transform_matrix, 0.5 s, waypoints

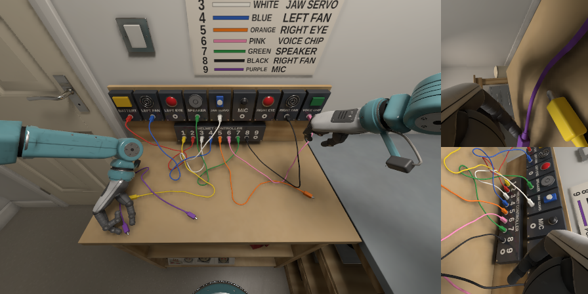R 490 -271 196, 35 -24 -90, 57 82 0, 11, tips 15 28 124, 16 65 125, 6 43 74. L 325 278 13, -53 -42 -73, 62 -78 0, 11, tips 15 -28 124, 16 -65 125, 6 -43 74. Base. Head 0 46. Camera 178 0 493, 70 0 -72, 0 -100 0
right matrix: -0.741 0.572 0.351 0.490 0.518 0.820 -0.244 -0.271 -0.428 0.000 -0.904 0.196; gripper: 0.011; thumb: 0.015 0.028 0.124; index: 0.016 0.065 0.125; middle: 0.006 0.043 0.074
left matrix: 0.575 0.621 -0.532 0.325 0.458 -0.783 -0.420 0.278 -0.678 -0.002 -0.735 0.013; gripper: 0.011; thumb: 0.015 -0.028 0.124; index: 0.016 -0.065 0.125; middle: 0.006 -0.043 0.074
base: 0.000 0.000 0.000
head: 0.000 0.801

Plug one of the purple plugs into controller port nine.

right matrix: -0.741 0.573 0.351 0.490 0.518 0.820 -0.245 -0.272 -0.428 0.000 -0.904 0.196; index: 0.015 0.066 0.125; middle: 0.006 0.043 0.075
left matrix: 0.575 0.622 -0.532 0.325 0.458 -0.783 -0.421 0.278 -0.678 -0.001 -0.735 0.012; gripper: 0.000; thumb: 0.016 -0.042 0.121; index: 0.017 -0.052 0.121; middle: 0.006 -0.043 0.069
head: 0.002 0.801
